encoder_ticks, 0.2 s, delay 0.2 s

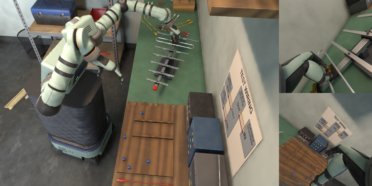R joints 140 80 -55 90 158 -151 107, 483 -265 454, 0 0 -100, 100 0 0, 81, tips 13 -10 103, 18 89 104, 3 90 105. L joints 106 100 -90 83 120 -57 16, 617 502 122, -1 1 -100, -100 5 1, 5, tips 13 -27 104, 13 -53 105, 6 -36 59. Torso joints 95. Base. Camera 805 -862 1134, -21 62 -76, 95 31 -1
3644,2958,1428,3070,3846,325,3261,81,13,-10,103,18,89,104,3,90,105,3256,3191,1019,2987,3417,1402,2234,5,13,-27,104,13,-53,105,6,-36,59,95,0,0,2048

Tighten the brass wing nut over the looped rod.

3646,2959,1427,3070,3847,324,3262,81,13,-10,103,18,89,104,3,90,105,3232,3144,1028,2838,3735,1296,1782,6,12,-26,104,13,-53,106,6,-36,61,94,0,0,2048
